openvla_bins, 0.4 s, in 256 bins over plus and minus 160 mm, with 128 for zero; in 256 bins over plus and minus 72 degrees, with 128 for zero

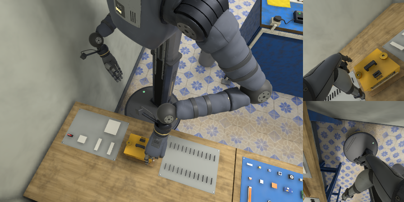R -193 -135 929, 62 79 3, -20 13 97, 96, tips 15 -12 123, 21 106 124, 4 106 125, -13 107 122, -28 104 102. L 2 211 703, 1 44 90, 38 -83 40, 71, tips 15 12 123, 15 -105 124, 6 -43 75, -10 -41 66, -21 -39 60. Base. Camera 847, -1 -44 -90

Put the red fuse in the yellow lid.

128 128 128 128 128 128 255 128 128 128 128 128 128 128 128 128 128 128 128 128 128 128 81 113 120 130 123 128 109 128 110 130 127 143 130 128 128 128 128 128 128 128 128 128 128 128 128
